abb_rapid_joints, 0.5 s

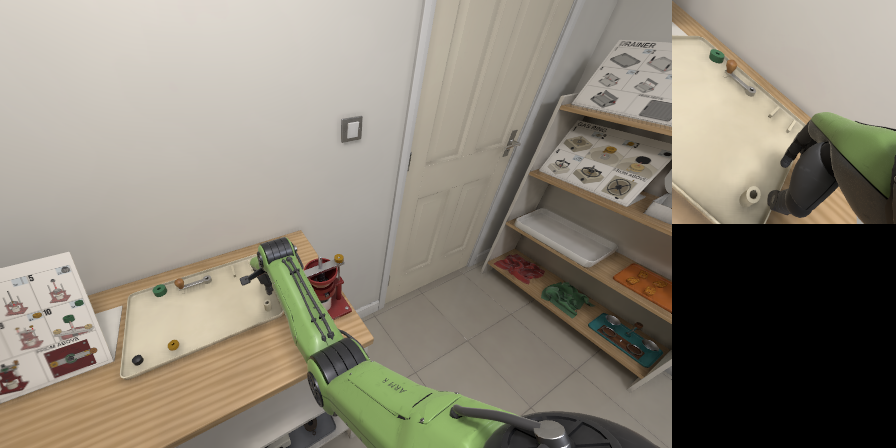R joints 40 -5 63 -66 -6, 692 -101 953, -1 0 -100, 99 14 -1, 20, tips 15 23 124, 15 71 126, 7 44 74, -10 40 66. Torso joints 812. Base. Camera 127 -40 1581, 71 -36 -61, -46 -89 0
MoveAbsJ [39.9,-4.7,62.8,-66.5,-6.3], vmax, fine, tool0;
g_MoveTo 19.6;
Set_thumb [14.9,22.6,124.1];
Set_index [15.2,70.7,125.6];
Set_middle [6.6,43.8,74.3];
Set_ring [-10.0,40.2,65.8];
Set_torso [812.1];
Set_base [0.0,0.0,0.0];

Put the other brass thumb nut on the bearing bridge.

MoveAbsJ [39.4,-5.9,60.9,-63.8,-7.5], vmax, fine, tool0;
g_MoveTo 19.8;
Set_thumb [15.6,22.7,124.1];
Set_index [15.9,71.1,125.6];
Set_middle [6.6,43.7,74.4];
Set_ring [-10.0,40.1,65.8];
